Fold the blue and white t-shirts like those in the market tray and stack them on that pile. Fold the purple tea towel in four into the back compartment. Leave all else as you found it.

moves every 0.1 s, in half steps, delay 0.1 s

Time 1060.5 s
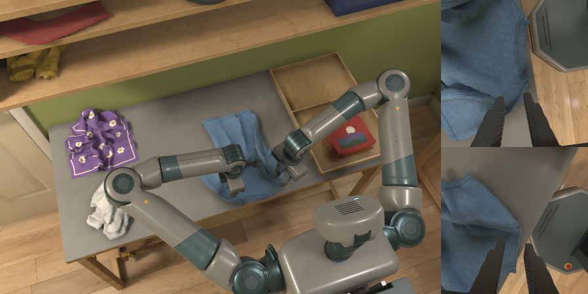C560 R543829401492600498559503419030e622742438 L497829391501600500529500404029e420748360

R495484579503462504500 L471484564499452493500
R492486593503462504500 L466486575498452495500
R489488604504462505500 L462488586500452496500
R484490613504462505500e520532508 L460490594500452496500
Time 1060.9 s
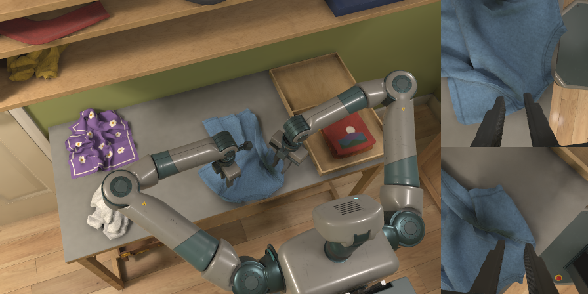C560 R542826416490599497576506436030e630746439 L492826404505600500556497417029e418748358

R482492617504462505500e514530507 L459490600500452496500e507508517
R480492620503462506500e504530509 L458492602501452494500e512504520
R478494617503462506500 L460492603501452494500
R478496612503462506500 L462494600503452495500
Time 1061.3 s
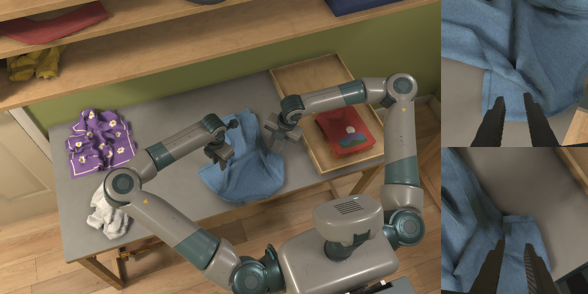C560 R539825436488599496588509453030e632751441 L485825420509600501576494435029e419748360

R476498603506462505500 L466496595502452496500
R474498594509464505500 L471498591502452496500
R472500589511464506500 L477502587502452496500e525506538
R472502585512464506500 L483502588503452495497e527506539
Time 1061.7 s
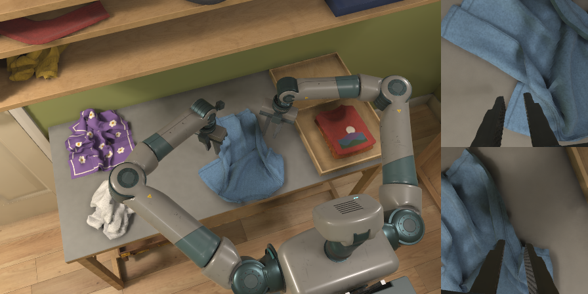C560 R535825452486599496595512473030e629755442 L480825436511599503590492458029e422750365

R470506584512464506500 L488504588503452495500e532508543
R469508581512464506500 L493506591503452495500e534512547
R466512579512464506500 L496510590503452495500e539514552
R464514578514464507500 L499514592503452495500e542516553
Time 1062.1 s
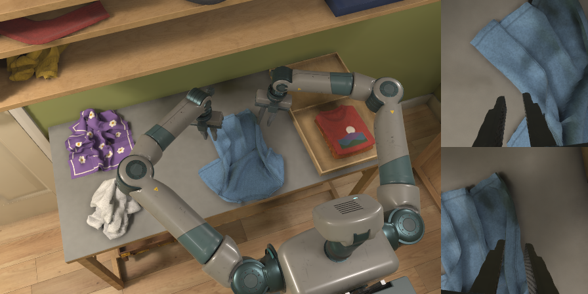C560 R530827466484599498598516494030e623759443 L479826450513599507598488484026e428751372

R462516577514466507500 L503514594503452495500e547518556
R460518576514466507500 L507516596503452495500e553520559
R459520575513466505500 L510518598503452495500e558524562
R458520573513464505500 L513520597503452495500e561526561
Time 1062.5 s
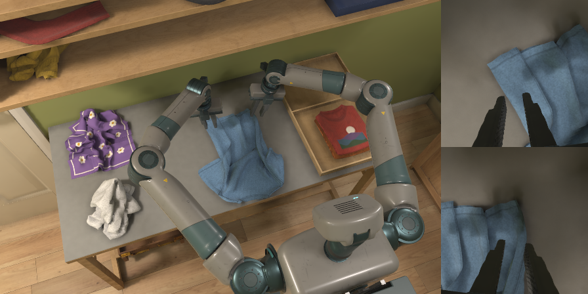C560 R524830479480598502597520514030e616764444 L479829466514598510598485510026e436753381

R463518562512470504500 L512518585503460495500e557526555
R468514549509476505500 L511516566504468497500
R480508530507486504500 L507508542504480497500
hold
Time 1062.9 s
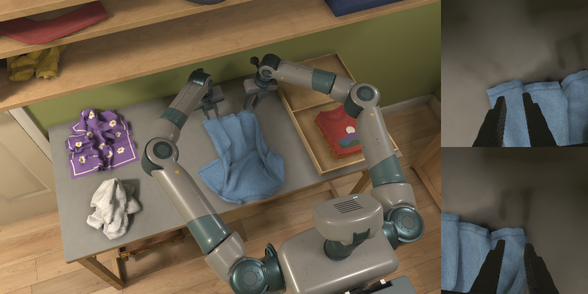C560 R519832487478598503594520529030e609767444 L481832478514598514594483528026e442756387

hold
L500496500502498501500
hold
hold
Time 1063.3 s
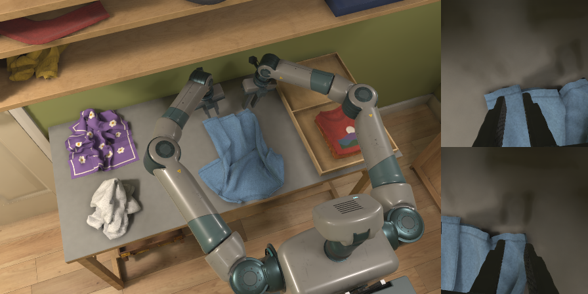C560 R518833488477597504593520531030e608767444 L481832479514598515593482531026e444757389

hold
L501506498497500505500
L498514499494498508500
L497526501487494516500
L497536501484492521500
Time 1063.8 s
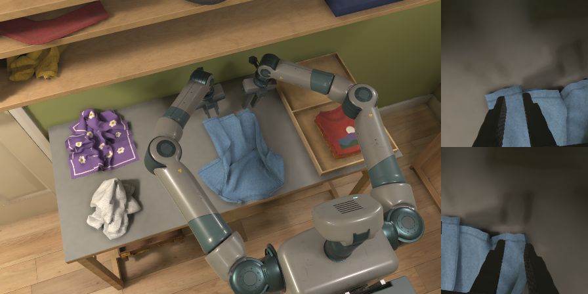C560 R518833488477597504593520531030e608767444 L481834479511599513594485532026e447757391

L500544500486492522500
L501546498489494517500
L499540497
L499530497497498505500
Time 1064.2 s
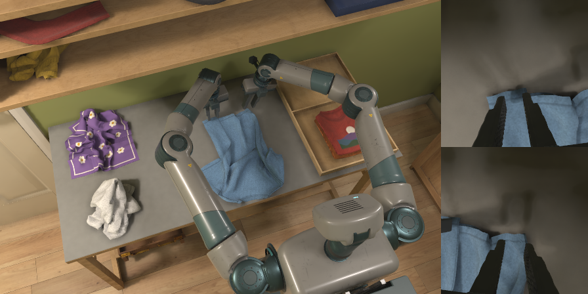C560 R518833488477597504593520531030e608767444 L481841480500600506593498537026e454760396

L499516497
hold
hold
hold
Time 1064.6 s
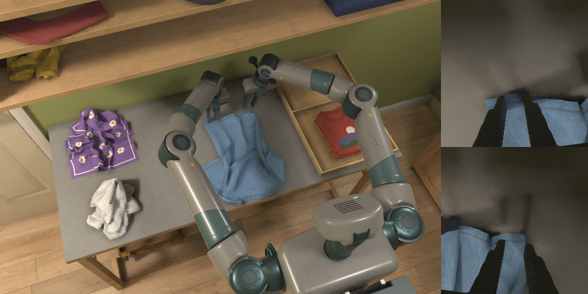C560 R518833488477597504593520531030e608767444 L480844480498600505593500537026e454761396

L501500498
hold
L501502498
L501502498
L501504498
hold
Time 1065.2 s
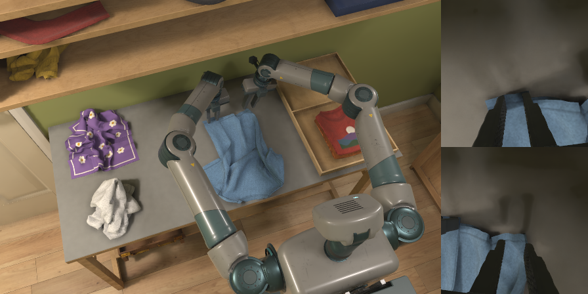C560 R518833488477597504593520531030e608767444 L480845480498600505593500537027e454762396

L501504498500500500493
hold
L501502498
hold
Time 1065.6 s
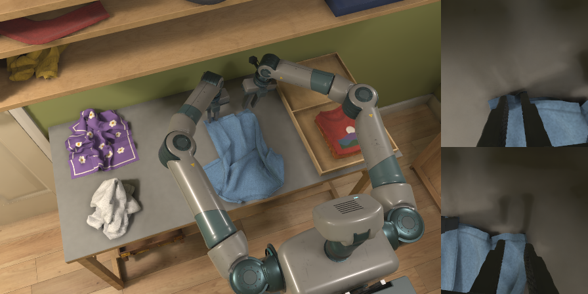C560 R518833488477597504593520531030e608767444 L480845480498600505593500537020e455762397

L501502498500500500493
hold
hold
hold
L501502498500500500493
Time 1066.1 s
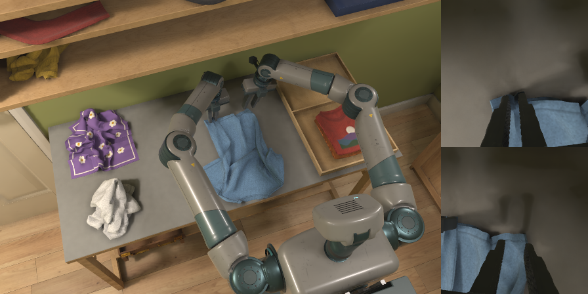C560 R518833488477597504593520531030e608767444 L480845480498600505593500537013e455762397

L501502498500500500493
hold
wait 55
R503500499500498500503 L497490496
R502502501501498498500 L494478495
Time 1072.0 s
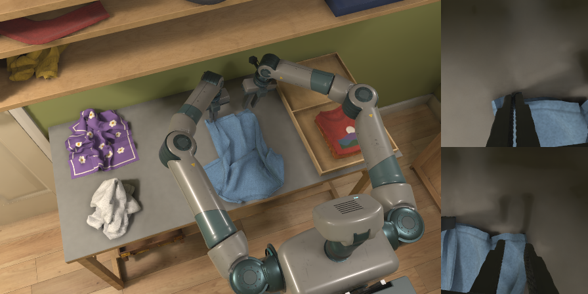C560 R518833488477597504593520531032e608767444 L480845480498600505593500537005e455762397

R504504502500496496500 L487460491502502501500
R503504504501496494500 L480446487
R505506503501496494500 L474442484
R505508503501496494500 L470448484503502499500
